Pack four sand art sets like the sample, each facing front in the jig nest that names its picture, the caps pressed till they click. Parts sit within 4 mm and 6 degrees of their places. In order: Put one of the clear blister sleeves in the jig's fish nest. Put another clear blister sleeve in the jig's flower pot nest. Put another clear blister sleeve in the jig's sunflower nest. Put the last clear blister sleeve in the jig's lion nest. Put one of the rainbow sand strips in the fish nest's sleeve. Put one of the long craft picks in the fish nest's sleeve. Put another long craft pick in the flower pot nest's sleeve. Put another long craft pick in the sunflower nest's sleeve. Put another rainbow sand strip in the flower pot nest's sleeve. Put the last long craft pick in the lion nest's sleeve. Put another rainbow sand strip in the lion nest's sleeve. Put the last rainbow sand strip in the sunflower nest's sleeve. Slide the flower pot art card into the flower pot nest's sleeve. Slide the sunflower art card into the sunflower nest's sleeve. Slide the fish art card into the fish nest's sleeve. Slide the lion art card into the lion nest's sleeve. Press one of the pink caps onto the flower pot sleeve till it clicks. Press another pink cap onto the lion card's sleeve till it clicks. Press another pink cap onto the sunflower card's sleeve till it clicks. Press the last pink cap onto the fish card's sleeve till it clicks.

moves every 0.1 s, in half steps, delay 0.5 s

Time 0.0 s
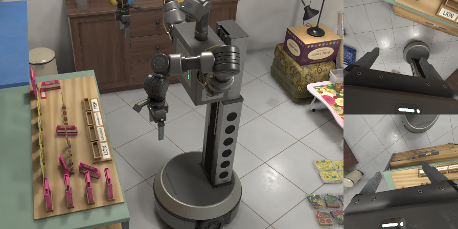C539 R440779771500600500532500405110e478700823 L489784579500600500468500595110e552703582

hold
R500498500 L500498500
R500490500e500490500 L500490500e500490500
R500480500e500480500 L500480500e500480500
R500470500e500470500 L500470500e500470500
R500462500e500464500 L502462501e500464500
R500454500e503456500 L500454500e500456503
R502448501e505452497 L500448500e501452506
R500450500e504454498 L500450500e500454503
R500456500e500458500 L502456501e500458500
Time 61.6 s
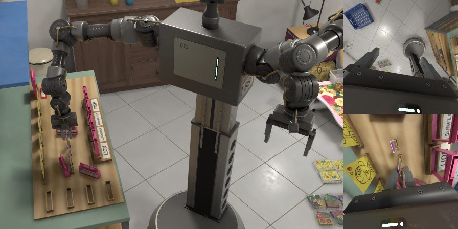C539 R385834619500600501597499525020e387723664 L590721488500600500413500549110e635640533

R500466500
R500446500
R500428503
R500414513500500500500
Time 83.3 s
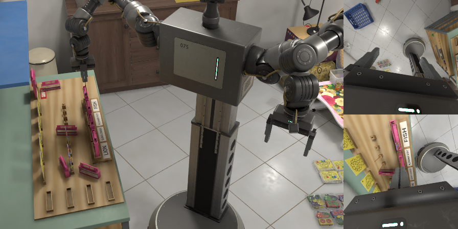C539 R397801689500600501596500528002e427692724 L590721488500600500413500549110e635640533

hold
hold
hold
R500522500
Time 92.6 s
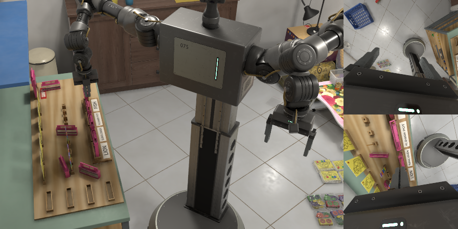C539 R406803659500600502596499527002e409704710 L590721488500600500413500549110e635640533

hold
hold
R500520500
R500546500
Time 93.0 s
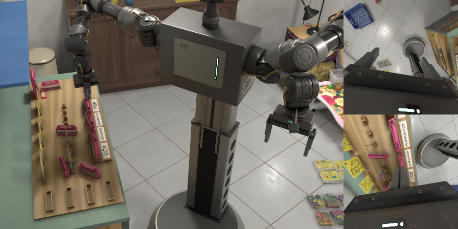C539 R406806659500600502596499527002e408704709 L590721488500600500413500549110e635640533

R500568500
R500576500
R503574500502500504500
R507562498502500507500
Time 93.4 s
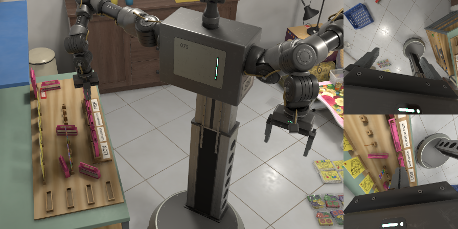C539 R406807659500600502596499527002e408705709 L590721488500600500413500549110e635640533

R507546498502500507500
R503528500
R502512501499500502500
R502504501
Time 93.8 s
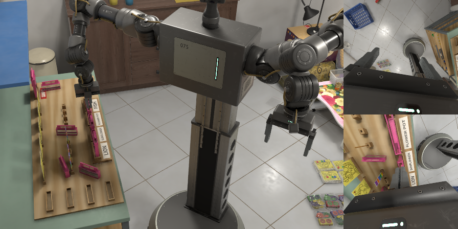C539 R406822659500600503596500527002e401709701 L589721488500600500413500549110e635640533

hold
hold
hold
R501500498500500500518
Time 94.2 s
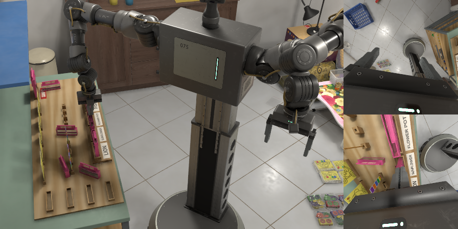C539 R406829659496600504596503527002e398712696 L590721488500600500413500549110e635640533

hold
hold
hold
hold
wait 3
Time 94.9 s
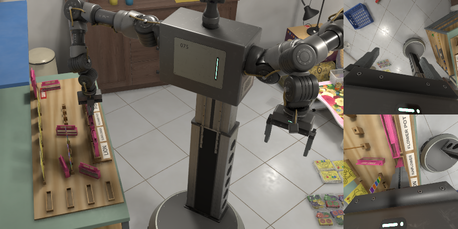C539 R407829659496600503596503527002e398712696 L590721488500600500413500549110e635640533

R499496502
R499490502
R500486500
R501484498
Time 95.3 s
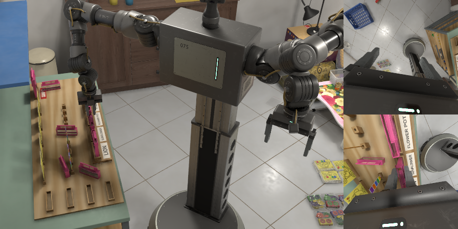C539 R407829658496600503596503527020e398712696 L590721488500600500413500549110e635640533

R495482493
R482482484498500499500
R468488470
R455498457500500497500
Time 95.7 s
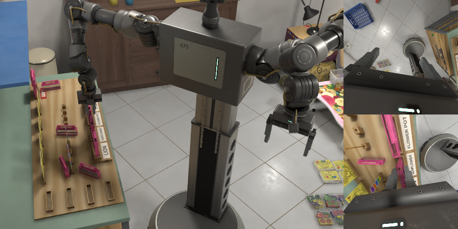C539 R407828659496600503596503527020e399711697 L590721488500600500413500549110e635640533

R440508443500500497500
R428512430497500498500
R427516428497498498500
R435516437
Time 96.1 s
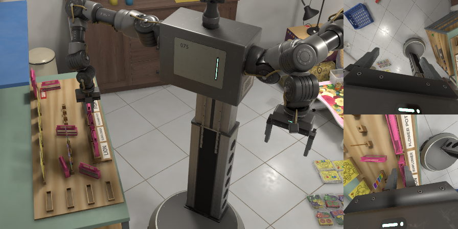C539 R403824655497600502596502527020e399710697 L590721489500600500413500549110e635640533

R448514449498500499500
R462510465
R478506480500500500500
R492504491
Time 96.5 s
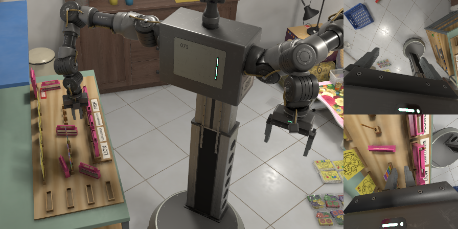C539 R390827642499600501596500527020e393715686 L589721488500600500413500549110e635640533

hold
R500500500
hold
hold
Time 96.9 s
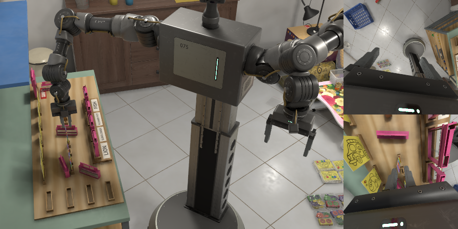C539 R381829634500600501596500527020e390718678 L590721488500600500413500549110e635640533

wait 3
R500510503
R502522504
R502524504e496502489
R500520500
hold
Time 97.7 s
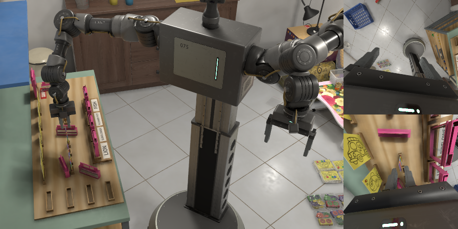C539 R381829633500600501596500527020e390718677 L590721488500600500413500549110e635640533

R500504500
hold
R500500500498500499480
hold
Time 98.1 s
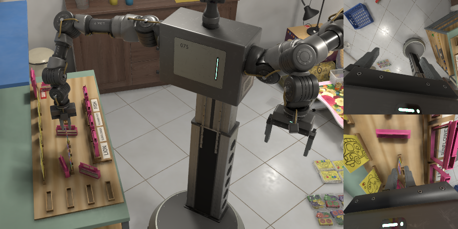C539 R381833634500600501596500527020e390719676 L590721488500600500413500549110e635640533

hold
hold
R502494501
R502484501
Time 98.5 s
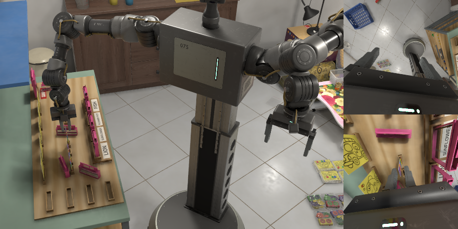C539 R381834634500600501596500527020e389719675 L590721488500600500413500549110e635640533

R500476500
R500474500
R503470505
R509462517
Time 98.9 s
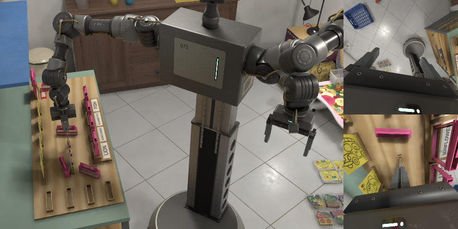C539 R381834634501600500596499527003e389719675 L590721488500600500413500549110e635640533

R514458531
R521456544
R529454561
R533448574
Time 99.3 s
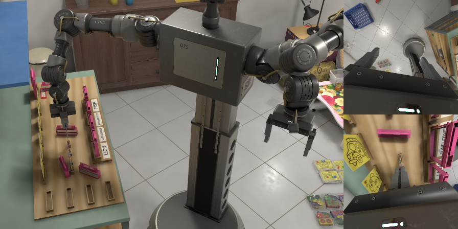C539 R381828634501600500596500527003e390717678 L590721488500600500413500549110e635640533

R539442584
R540440585500500500500e569474597
R537446580e570480586
R532454569
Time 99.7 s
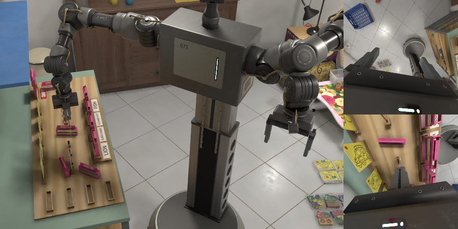C539 R385819643500600500596500527003e395712691 L589721488500600500413500549110e635640533

R525464555
R518474539
R511484524
hold
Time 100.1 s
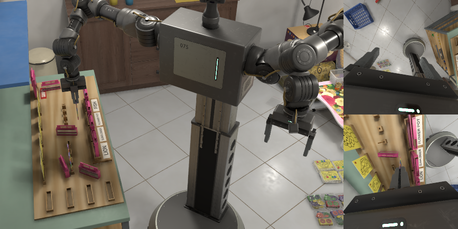C539 R393807660500600500596500527003e409707710 L590721489500600500413500549110e635640533

R500498503
hold
hold
hold
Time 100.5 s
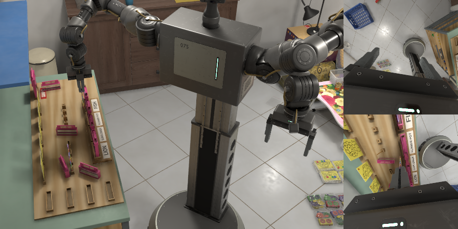C539 R397801669500600500596500527003e418703719 L590721489500600500413500549110e635640533

R500500500500498500500
hold
hold
R507500501
R513502503
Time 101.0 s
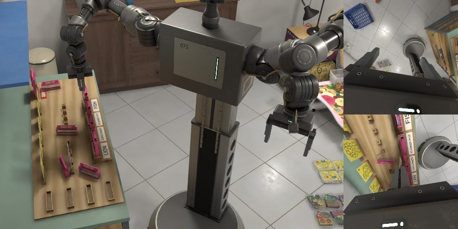C539 R397801670500600500596500527003e418703719 L590721488500600500413500549110e635640533

R518502504
R519502505
R518504504
R515508504
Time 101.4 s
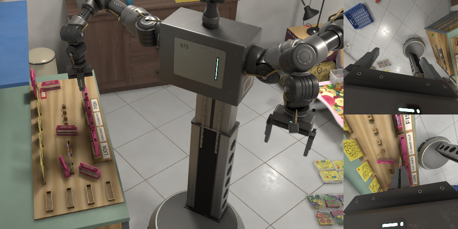C539 R397801670500600500596500528003e418703719 L590721488500600500413500549110e635640533

R510518503
R504526501e495516496
R498520499e494512495
Re497502498
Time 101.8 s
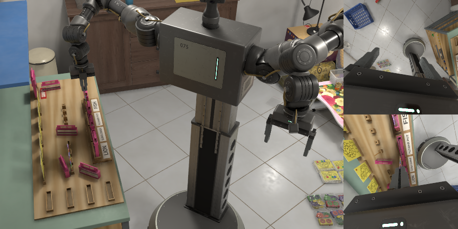C539 R401802671500600500596500528003e420703720 L590721488500600500413500549110e635640533

hold
hold
hold
R502520501
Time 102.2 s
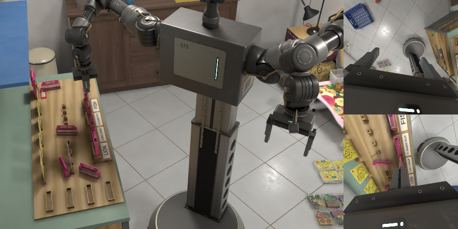C539 R402806671500600500596500528003e419704720 L590721488500600500413500549110e635641533

R500546500
R500568500e475524480
R498578499e470528474 Le499500502
R502574501500500503500e471524475
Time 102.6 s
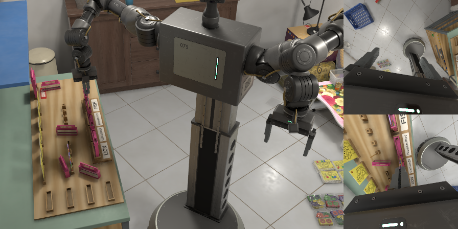C539 R402806671500600500596500528003e419704720 L590721488500600500413500549110e635640533

R505562504498500506500e476512476
R505544504498500506500e477502477
R503526502e482498478
R503512500e490500490
